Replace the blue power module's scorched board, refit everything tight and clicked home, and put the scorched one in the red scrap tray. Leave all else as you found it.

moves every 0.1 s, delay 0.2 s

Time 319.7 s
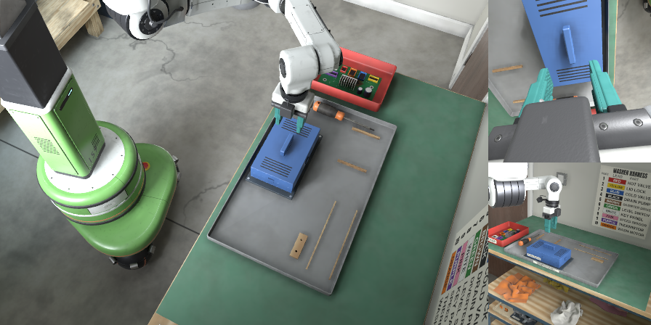C560 R528752426500600500410500544050e513700507

hold
hold
hold
hold
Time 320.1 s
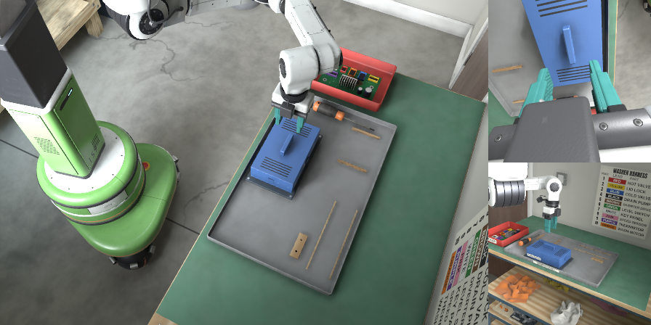C560 R528752426500600500410500544050e513700507

done
